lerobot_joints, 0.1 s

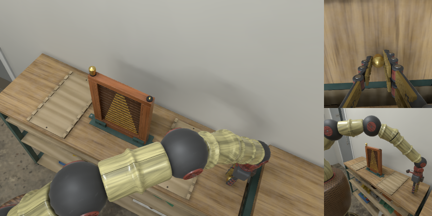R joints 42 51 25 56 0 47 47, 582 -500 43, 1 0 -100, 100 1 1, 24. Torso joints 249. Base. Camera 72 -278 1103, 54 15 -83, 42 -90 12
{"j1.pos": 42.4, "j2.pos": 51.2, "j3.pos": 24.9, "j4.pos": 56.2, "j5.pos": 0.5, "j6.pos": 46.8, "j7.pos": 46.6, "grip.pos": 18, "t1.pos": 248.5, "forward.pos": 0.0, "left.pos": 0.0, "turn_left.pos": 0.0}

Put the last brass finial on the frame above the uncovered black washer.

{"j1.pos": 41.3, "j2.pos": 46.7, "j3.pos": 25.5, "j4.pos": 59.5, "j5.pos": 0.7, "j6.pos": 48.0, "j7.pos": 42.5, "grip.pos": 0, "t1.pos": 248.7, "forward.pos": 0.0, "left.pos": -0.1, "turn_left.pos": 0.0}
